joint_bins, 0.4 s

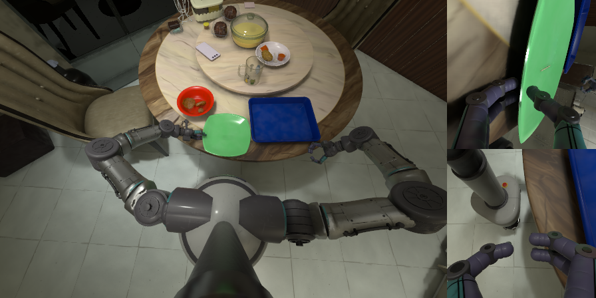R joints 164 63 -9 96 -27 -73 -18, 260 -320 850, -10 57 -82, 99 10 -4, 13, tips 0 -12 84, 8 12 85, -8 12 84. L joints 92 62 60 103 -23 -31 86, 341 129 779, 16 -83 -53, 7 -53 85, 7, tips 0 10 96, 8 -9 97, -8 -8 97. Torso joints 204. Camera 36 5 1417, 36 3 -93, 9 -100 0

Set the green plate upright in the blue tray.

128 128 128 128 128 128 128 41 128 128 128 128 128 128 128 128 128 127 128 128 127 129 128 127 0 128 120 124 128 134 125 128 134 125 128
